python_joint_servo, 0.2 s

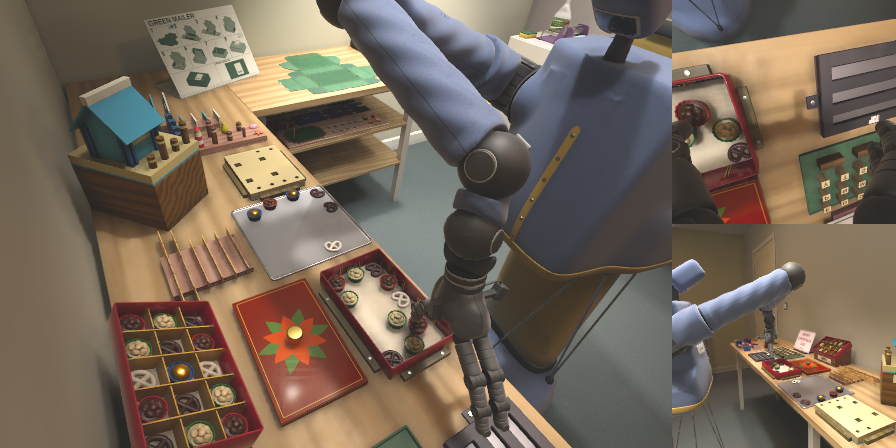R joints 116 -5 -102 107 -58 15 118, 536 333 64, 1 21 -98, 3 98 21, 152, tips 0 -119 156, 15 119 160, -15 118 161. Torso joints 498. Base. Camera 855 598 674, -27 -71 -65, -95 31 5
arm.servo_j([2.024, -0.083, -1.779, 1.861, -1.007, 0.258, 2.052])
arm.gripper.move(0.152)
arm.move_thumb(0.000, -0.119, 0.156)
arm.move_index(0.015, 0.119, 0.160)
arm.move_middle(-0.015, 0.118, 0.161)
torso.move(0.498)
base.move(0.000, 0.000, 0.000)

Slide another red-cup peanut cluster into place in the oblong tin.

arm.servo_j([2.018, -0.081, -1.781, 1.874, -1.007, 0.255, 2.058])
arm.move_thumb(0.000, -0.118, 0.157)
arm.move_index(0.015, 0.119, 0.161)
arm.move_middle(-0.015, 0.118, 0.160)
